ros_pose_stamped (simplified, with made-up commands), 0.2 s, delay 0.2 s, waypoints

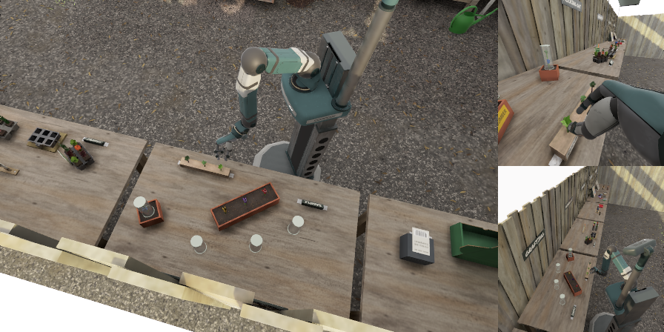R 522 174 115, 28 59 -76, 91 -40 2, 12, tips 15 28 125, 15 65 126, 6 44 74. Base. Camera 614 871 1376, -15 -43 -89, -96 28 2
pose: {position: {x: 0.5219, y: 0.1741, z: 0.1149}, orientation: {x: -0.784, y: -0.515, z: -0.296, w: 0.182}}
gripper: {position: 0.0116}
thumb: {thumb_x: 0.0153, thumb_y: 0.0279, thumb_z: 0.1246}
index: {index_x: 0.0155, index_y: 0.0651, index_z: 0.1256}
middle: {middle_x: 0.0062, middle_y: 0.0438, middle_z: 0.0742}
base: {forward: 0.0000, left: 0.0000, turn_left: 0.000}

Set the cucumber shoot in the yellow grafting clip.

pose: {position: {x: 0.5258, y: 0.1694, z: 0.0740}, orientation: {x: -0.790, y: -0.485, z: -0.319, w: 0.197}}
thumb: {thumb_x: 0.0152, thumb_y: 0.0285, thumb_z: 0.1246}
index: {index_x: 0.0153, index_y: 0.0648, index_z: 0.1253}
middle: {middle_x: 0.0061, middle_y: 0.0437, middle_z: 0.0741}
base: {forward: -0.0001, left: 0.0000, turn_left: 0.000}
